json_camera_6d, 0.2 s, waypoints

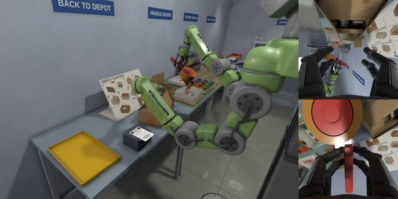R 222 -250 1248, -22 77 59, -83 17 -54, 15, tips 18 -15 146, 18 16 146, -18 16 146, -18 -15 146. L 32 -56 1018, 27 4 96, -95 -15 27, 75, tips 18 46 146, 18 -45 146, -18 -46 146, -18 46 146. Base. Camera 614, 3 -91 -41
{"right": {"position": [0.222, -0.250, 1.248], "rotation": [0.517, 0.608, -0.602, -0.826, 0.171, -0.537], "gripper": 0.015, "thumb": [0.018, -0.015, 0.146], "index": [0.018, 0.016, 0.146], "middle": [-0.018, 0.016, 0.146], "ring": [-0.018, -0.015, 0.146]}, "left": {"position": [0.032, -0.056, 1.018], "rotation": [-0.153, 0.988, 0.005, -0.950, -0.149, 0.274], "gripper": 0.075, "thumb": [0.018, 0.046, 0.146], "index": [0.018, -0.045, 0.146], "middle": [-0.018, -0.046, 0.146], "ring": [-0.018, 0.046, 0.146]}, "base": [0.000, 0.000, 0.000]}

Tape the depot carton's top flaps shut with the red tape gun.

{"right": {"position": [0.219, -0.246, 1.264], "rotation": [0.548, 0.589, -0.594, -0.773, 0.086, -0.629], "gripper": 0.000, "thumb": [0.018, 0.016, 0.129], "index": [0.018, -0.025, 0.119], "middle": [-0.018, -0.024, 0.120], "ring": [-0.018, 0.025, 0.121]}, "left": {"position": [0.033, -0.056, 1.016], "rotation": [-0.155, 0.988, 0.005, -0.950, -0.150, 0.273], "gripper": 0.075, "thumb": [0.018, 0.046, 0.146], "index": [0.018, -0.046, 0.146], "middle": [-0.018, -0.046, 0.146], "ring": [-0.018, 0.046, 0.146]}, "base": [0.000, 0.000, 0.000]}
